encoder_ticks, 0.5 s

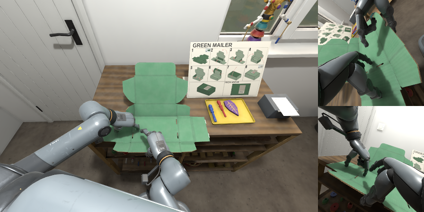R joints -25 7 -58 114 -30 -26 37, 347 139 828, 26 51 -82, 82 34 47, 56, tips 16 -5 123, 28 93 125, 6 44 75, -13 40 67. L joints -21 51 -13 135 44 -58 -30, 398 252 805, 16 19 -97, -52 85 8, 57, tips 17 3 123, 28 -97 125, 6 -44 75, -13 -40 67. Torso joints 653. Base. Head 15 52. Camera 119 18 1401, 60 16 -79, 26 -97 0
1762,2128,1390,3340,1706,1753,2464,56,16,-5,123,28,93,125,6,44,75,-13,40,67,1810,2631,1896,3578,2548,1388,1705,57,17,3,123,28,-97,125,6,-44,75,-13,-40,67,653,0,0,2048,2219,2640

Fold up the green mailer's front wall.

1893,2064,1390,3340,1788,1433,2577,41,17,6,125,28,93,125,6,44,75,-13,40,66,1825,2629,1874,3560,2526,1372,1713,56,17,3,123,28,-95,125,6,-44,75,-13,-40,66,652,0,0,2048,2219,2640
